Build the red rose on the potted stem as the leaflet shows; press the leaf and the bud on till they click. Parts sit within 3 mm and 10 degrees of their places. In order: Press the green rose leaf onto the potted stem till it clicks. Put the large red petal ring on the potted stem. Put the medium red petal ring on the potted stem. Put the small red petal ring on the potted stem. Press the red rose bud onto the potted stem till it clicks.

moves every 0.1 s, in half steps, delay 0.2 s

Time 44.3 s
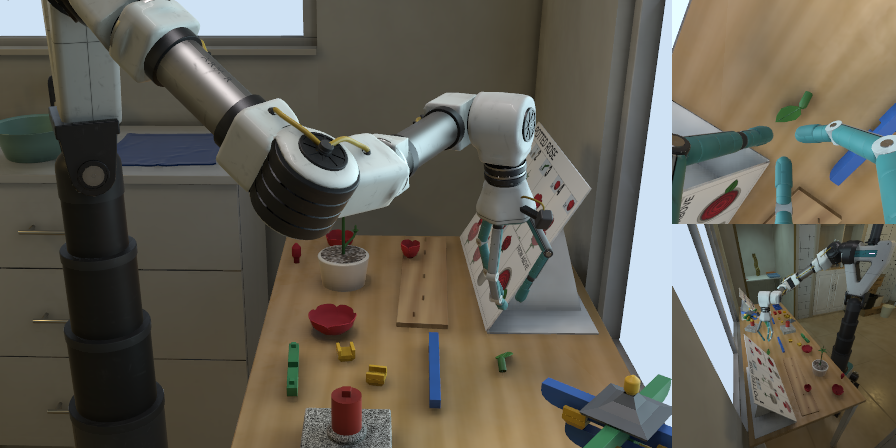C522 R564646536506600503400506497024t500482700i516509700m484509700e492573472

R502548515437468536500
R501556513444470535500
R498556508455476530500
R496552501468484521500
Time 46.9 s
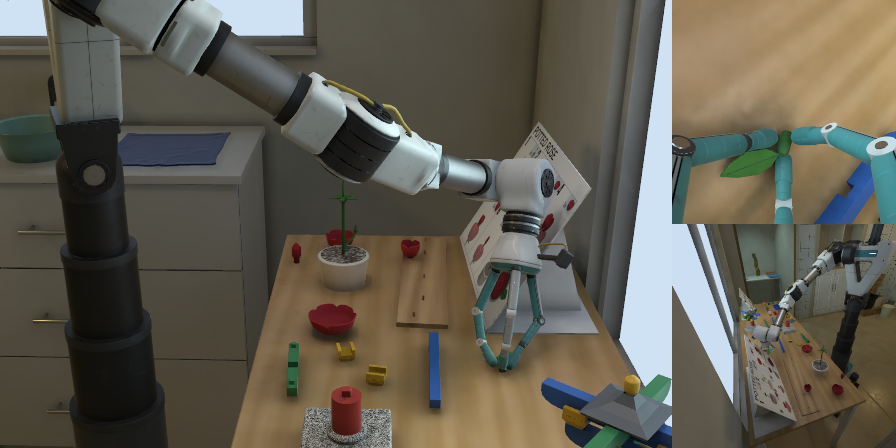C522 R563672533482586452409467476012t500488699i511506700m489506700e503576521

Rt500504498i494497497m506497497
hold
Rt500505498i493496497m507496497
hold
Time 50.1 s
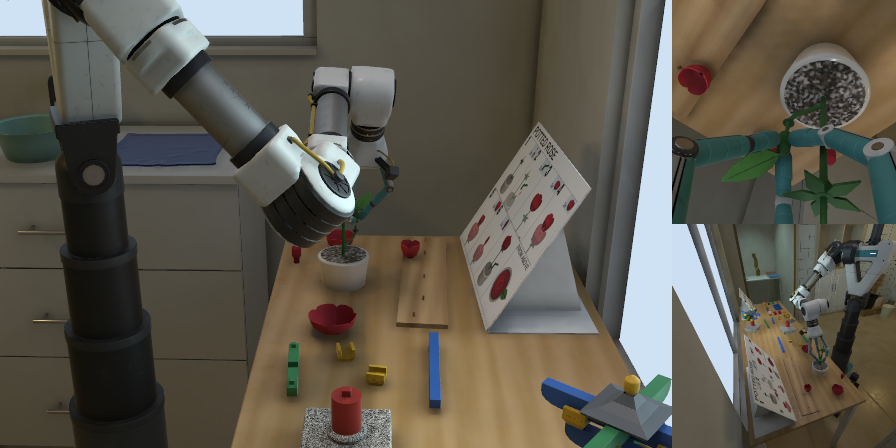C522 R507643620491591540401494490009t500490699i510506699m490505700e488593505

R498500500
hold
R498500500
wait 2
R500500500497496503500
R502500500497492505500
R501502502497492503500
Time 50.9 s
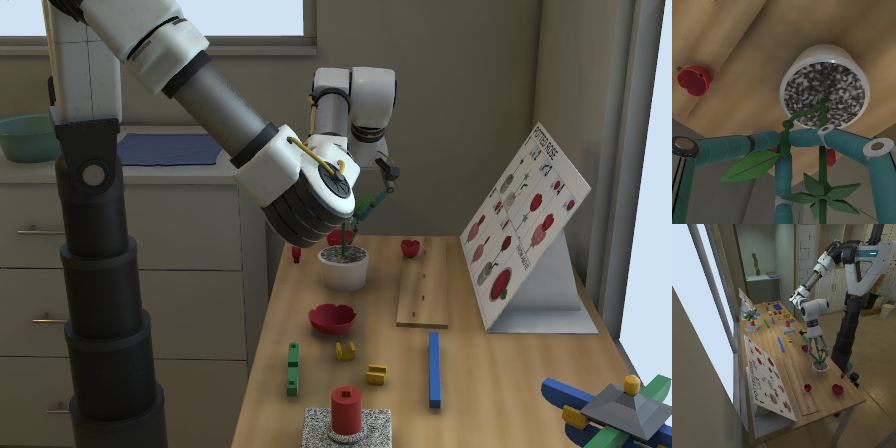C522 R507643619490591539401494490009t500490699i510506699m490505700e488593505

hold
R497504503
R497504503
R497508503
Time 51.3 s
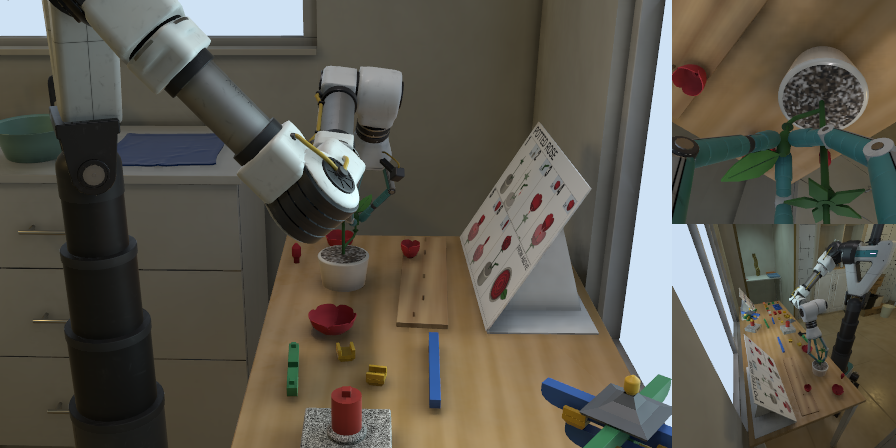C522 R508644619487592538401492486009t500490699i510506699m490505700e489592506

R498508501
Ri494495498
hold
hold
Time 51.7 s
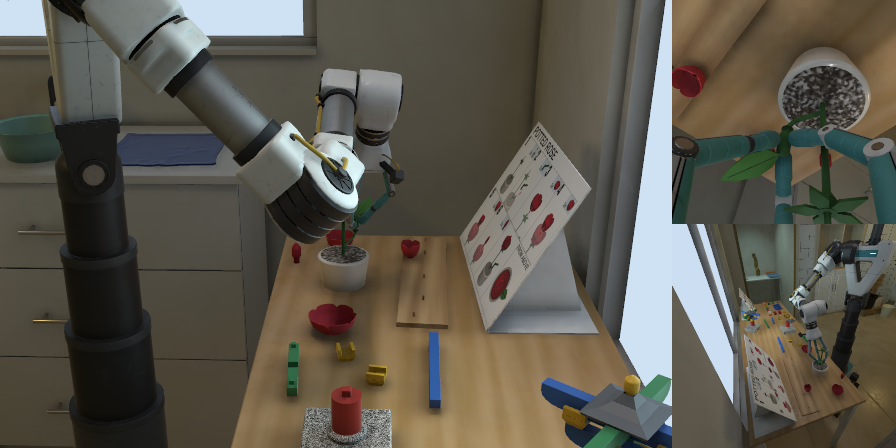C522 R508645620488592538401492486009t500490699i510505699m490505700e489592506

R498504500
R498510500
R498512501
R498508501
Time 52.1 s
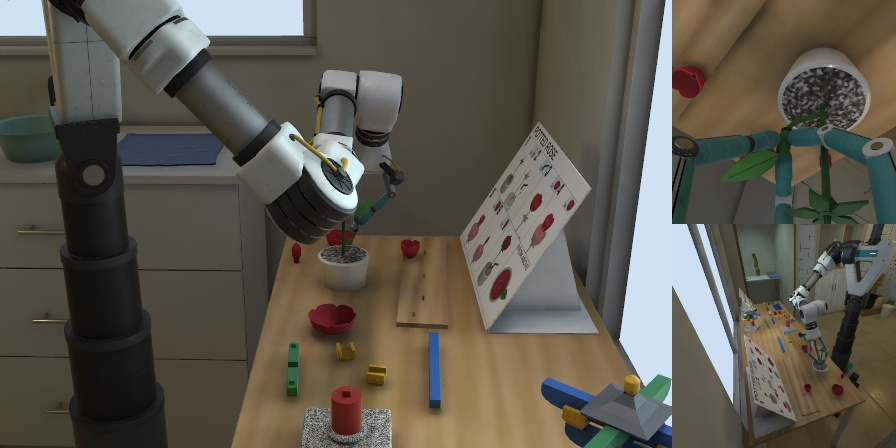C522 R508646619488592538401492486009t500490699i510505700m490505700e488592506

R498506501
R498504501
hold
hold
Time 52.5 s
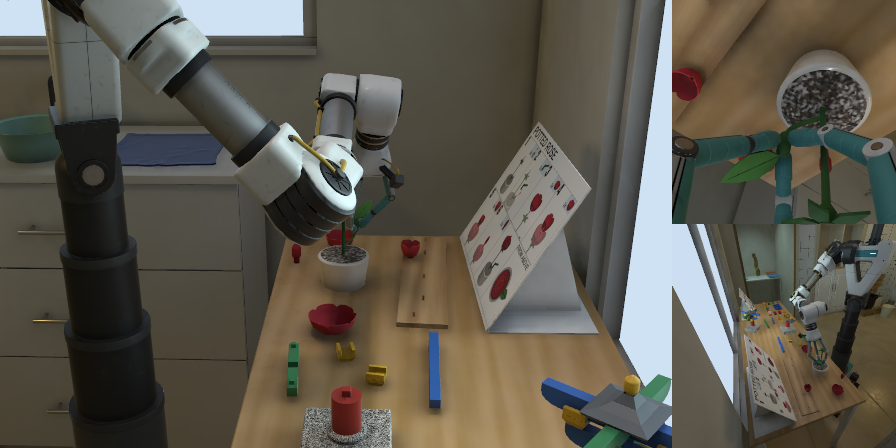C522 R508647619488592538401492486008t500490699i510505700m490505700e488593506

R498498501
R498494501
R498494501
R498494501
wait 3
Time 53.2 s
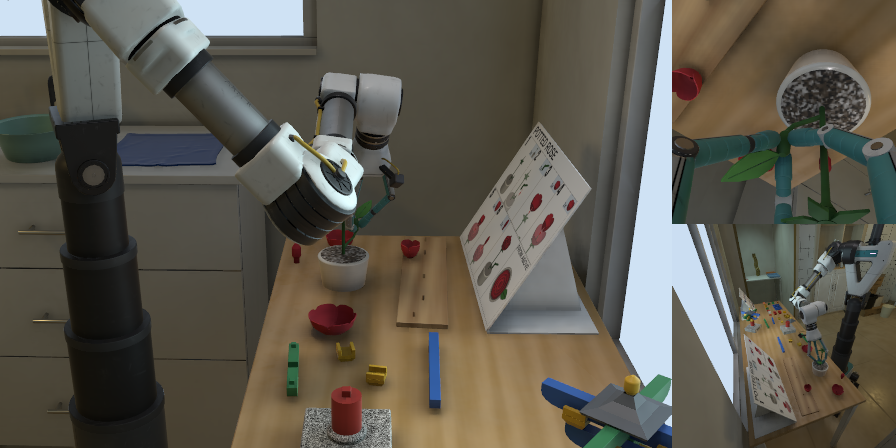C522 R508647619487592538401492486009t500490699i510505700m491505700e488592506

Rt500502500i497498499m503498499
Rt500499500i499500500m499500500
Ri501500500
Rt500498500i501501500m498501500
Rt500498500i502501500m498501500
Rt500497500i502501500m498502500
Rt500492500i507504500m493504500
Rt500487500i510506499m489507499
Rt500490500
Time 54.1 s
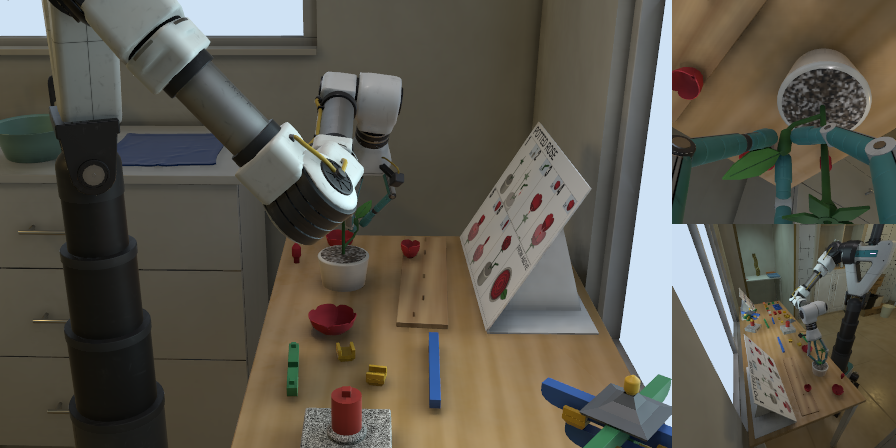C522 R508646620488592538401492486016t500486699i513507700m487507700e488592506

hold
Rm499501500
hold
hold
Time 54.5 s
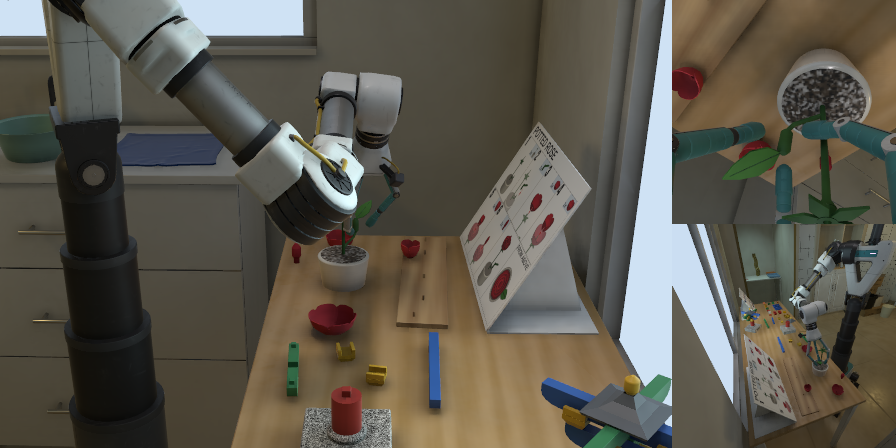C522 R508646619488592538401492486039t500474699i523512699m477513699e488592506

hold
R506484500
R515470498
R527452492
R534444486500498498500
R538440472501496494500
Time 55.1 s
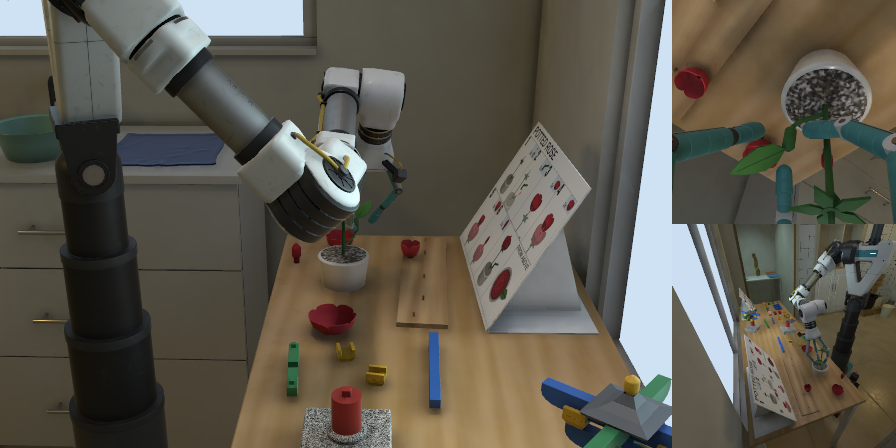C522 R510642619488592538401492487039t500474699i523512699m477513699e490591506

R538442454503494488500
R530454421505492481500
R519468391505488470500e481482380
R498492368506484460500
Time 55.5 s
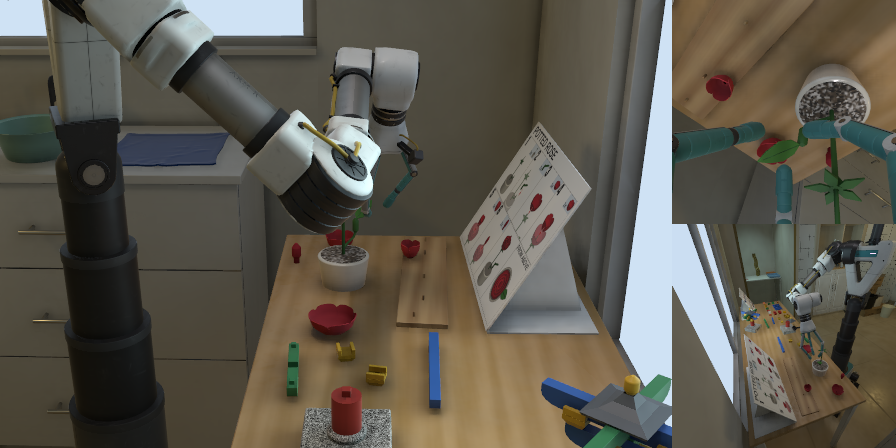C522 R517633611492592539401499484039t500474699i523512699m477513699e493586498

R474512357506480450500
R451530360506476444500
R431540365503476441500t500503500i498499500m502499500
R414548375501476440500t500505500i496498500m504498500
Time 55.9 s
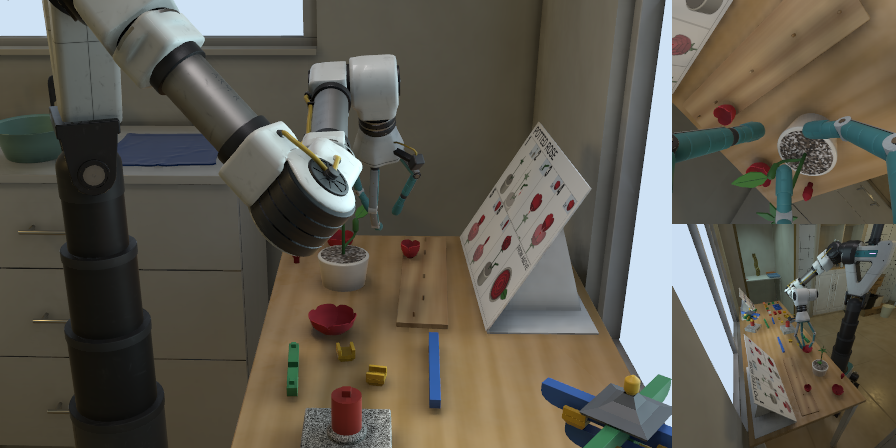C522 R517634587513590543407526474039t500474699i523513699m477513699e482583470

R404554383501478440500m504498500
R394560395498478444500t500504500i496498500m504498500e365454379
R388566406497480448500t500503499i496498499m503498499
R388574422497484456500t500512496i486492495m514492495
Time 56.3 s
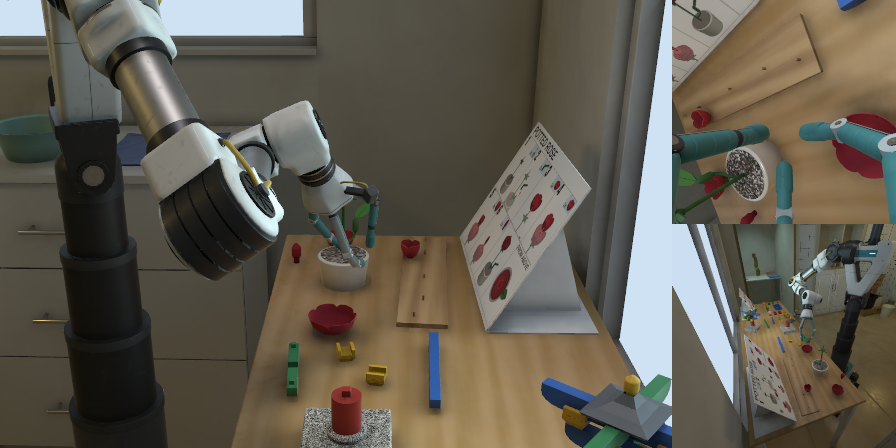C522 R503643566537581546426556462029t500479699i519510699m482511699e461576445

R396580439497486464500t500502500i498499500m502498500
R421574462496490474500t500508498i491495497m510494497
R451562483499494481500t500494502i507504503m493504503
R478540497
